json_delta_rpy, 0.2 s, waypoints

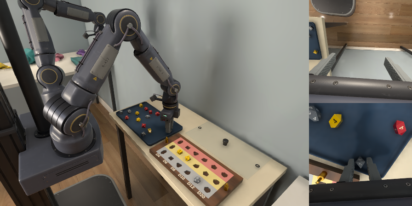R 471 -208 807, 0 0 -100, 84 54 0, 28. L 371 330 1038, 0 0 -100, 0 100 0, 110. Base. Camera 32 -793 1363, 46 74 -49, 84 -53 -2

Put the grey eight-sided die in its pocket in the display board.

{"right": {"position": {"x": -0.6, "y": 0.6, "z": -1.5}}, "left": {"position": {"x": -0.2, "y": 0.2, "z": -0.1}}, "base": {"forward": 0.0, "left": 0.1, "turn_left": 0.0}}
